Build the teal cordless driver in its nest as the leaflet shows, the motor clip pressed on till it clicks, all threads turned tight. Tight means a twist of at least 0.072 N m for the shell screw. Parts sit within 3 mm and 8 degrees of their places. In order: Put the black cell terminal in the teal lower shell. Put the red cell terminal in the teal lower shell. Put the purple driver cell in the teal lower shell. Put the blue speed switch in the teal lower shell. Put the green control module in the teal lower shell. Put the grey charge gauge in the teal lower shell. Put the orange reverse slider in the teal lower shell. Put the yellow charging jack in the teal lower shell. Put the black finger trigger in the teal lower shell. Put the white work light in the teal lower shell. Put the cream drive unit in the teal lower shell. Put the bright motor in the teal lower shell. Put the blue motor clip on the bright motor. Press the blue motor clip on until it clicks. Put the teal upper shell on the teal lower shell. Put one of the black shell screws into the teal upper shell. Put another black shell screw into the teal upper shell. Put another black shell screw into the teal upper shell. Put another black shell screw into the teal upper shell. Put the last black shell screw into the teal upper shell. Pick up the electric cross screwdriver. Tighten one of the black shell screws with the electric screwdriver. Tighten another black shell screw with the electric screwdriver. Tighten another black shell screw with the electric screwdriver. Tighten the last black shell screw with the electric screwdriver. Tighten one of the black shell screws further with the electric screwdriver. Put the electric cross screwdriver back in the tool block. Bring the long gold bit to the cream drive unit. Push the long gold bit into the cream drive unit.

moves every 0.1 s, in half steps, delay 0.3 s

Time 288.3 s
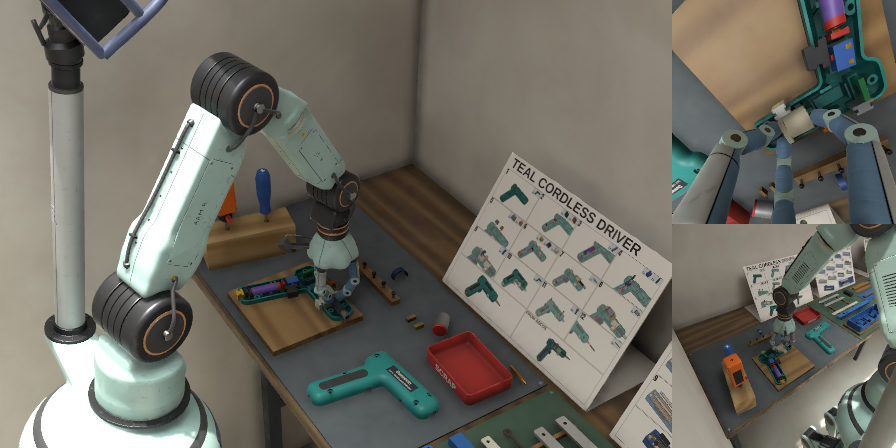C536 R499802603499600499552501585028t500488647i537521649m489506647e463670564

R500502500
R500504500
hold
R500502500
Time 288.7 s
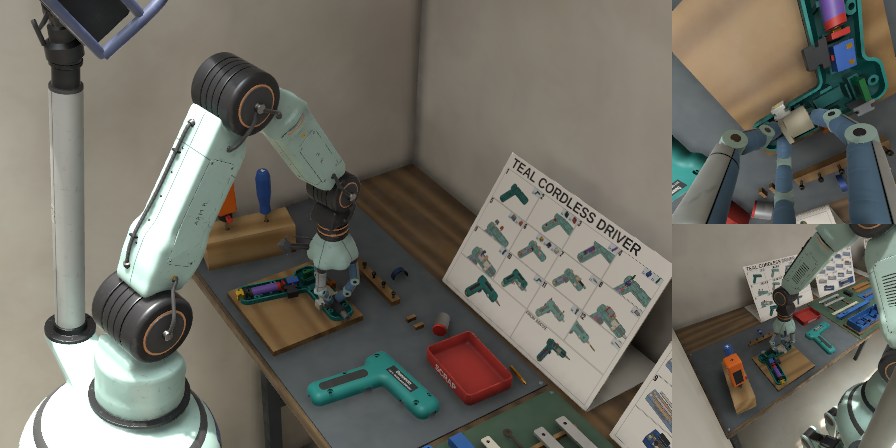C536 R499803603499600499552501585028t500488647i537521649m489507647e463671565

R500502500
R500504500
R500500500
hold
hold
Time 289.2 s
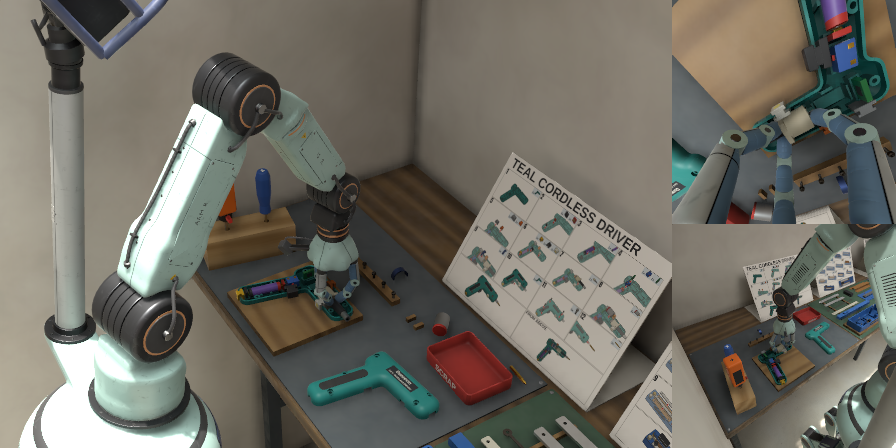C536 R499803603499600499552501585028t500489647i537521649m489507647e463671565

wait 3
Rt500490500i500500501m494504500
Rt500491498i500500501m492504499
Rt500491497i499500500
Rt500492498i500500499m493504499
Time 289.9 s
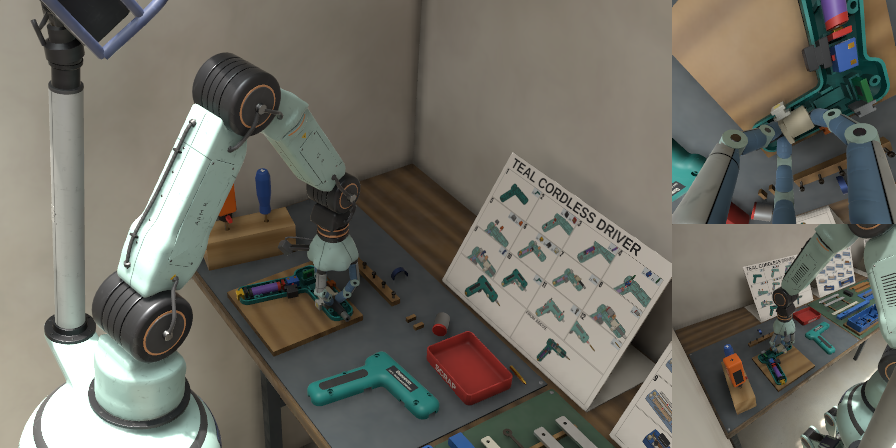C536 R499803603499600499552501585029t500488647i537521649m489507647e463671565

Rt500497501m499501501
Rt500500502i501501498m502499501
Rt500503502i501500500
hold
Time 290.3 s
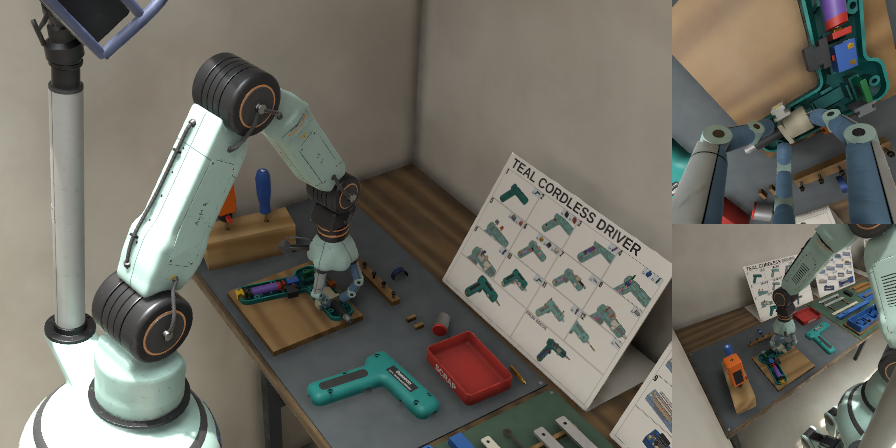C536 R499803603499600499552501585042t500477645i537521649m481511646e463671565

Rt500502500i501500500
Rt500502500i501501499
hold
Ri501501499
R500498500i501501499m500500499
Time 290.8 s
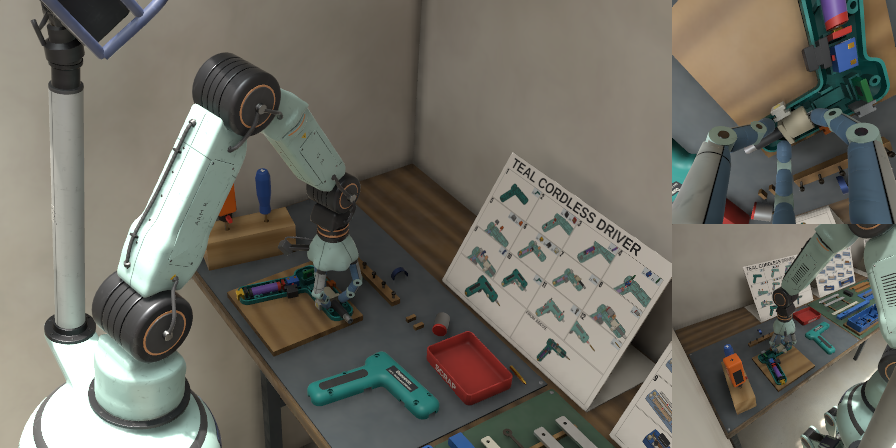C536 R499803603499600499552501585039t500480647i538522648m484510647e463671565

R500492500
R502484499500498500500
R506480498500496500500
R516476498500494500500
R544478492500484500500
R572484486500472500500
